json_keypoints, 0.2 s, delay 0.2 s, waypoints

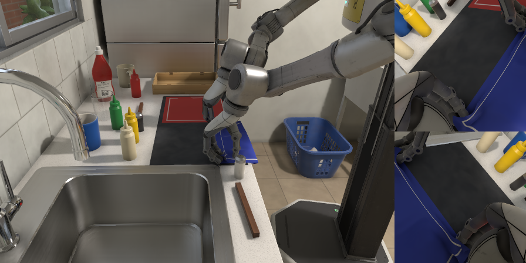R 518 207 936, -26 -17 -95, 81 50 -31, 26, tips 15 30 134, 25 72 136, 7 71 135, -11 72 131. L 479 425 935, -30 4 -95, -94 13 31, 26, tips 15 -29 134, 25 -72 135, 7 -72 135, -11 -72 131. Base. Camera 431 1155 1400, 16 -87 -47, -98 -18 0
{"right": {"points": [549.4, 226.9, 1049.7, 499.4, 195.4, 942.8, 536.5, 218.5, 928.5], "thumb": [15.1, 29.6, 134.4], "index": [24.5, 72.1, 135.7], "middle": [6.9, 71.5, 135.0], "ring": [-11.4, 72.4, 131.4]}, "left": {"points": [515.9, 420.0, 1049.5, 457.6, 427.9, 942.4, 501.1, 421.7, 928.2], "thumb": [15.1, -29.5, 134.1], "index": [25.2, -71.7, 135.5], "middle": [6.6, -72.1, 135.0], "ring": [-11.5, -72.0, 131.5]}, "base": [0.0, 0.0, 0.000]}

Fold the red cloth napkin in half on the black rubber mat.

{"right": {"points": [555.8, 228.8, 1051.8, 505.8, 197.4, 944.8, 542.9, 220.5, 930.6], "thumb": [15.1, 29.3, 133.9], "index": [24.8, 72.4, 135.6], "middle": [6.9, 71.6, 134.9], "ring": [-11.3, 73.0, 131.9]}, "left": {"points": [521.9, 420.8, 1051.9, 463.4, 428.8, 944.9, 507.4, 422.5, 930.5], "thumb": [15.1, -29.4, 134.2], "index": [25.0, -71.7, 135.3], "middle": [6.6, -71.5, 135.0], "ring": [-11.7, -72.0, 132.0]}, "base": [-0.1, -0.4, -0.001]}
